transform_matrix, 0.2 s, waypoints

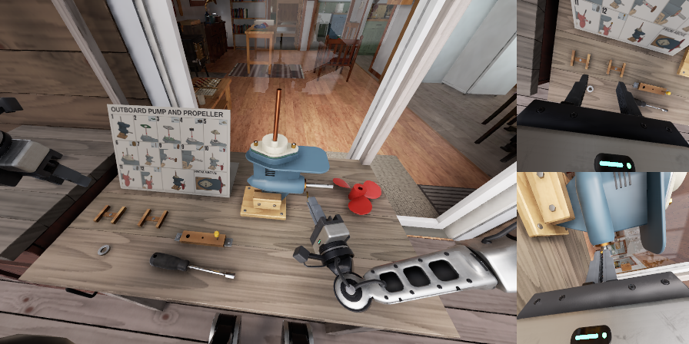R 410 -116 114, 97 25 0, 0 -1 100, 3. L 338 440 233, 34 0 -94, 0 -100 0, 52. Base. Head 5 45. Camera 121 7 510, 71 6 -71, 9 -100 0
right matrix: -0.246 0.000 0.969 0.410 0.969 -0.006 0.246 -0.116 0.005 1.000 0.002 0.114; gripper: 0.003
left matrix: 0.939 -0.001 0.343 0.338 -0.001 -1.000 0.000 0.440 0.343 0.000 -0.939 0.233; gripper: 0.052
base: 0.000 0.000 0.000
head: 0.089 0.783

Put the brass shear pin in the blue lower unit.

right matrix: -0.247 -0.004 0.969 0.416 0.969 -0.006 0.247 -0.116 0.005 1.000 0.005 0.115; gripper: 0.000
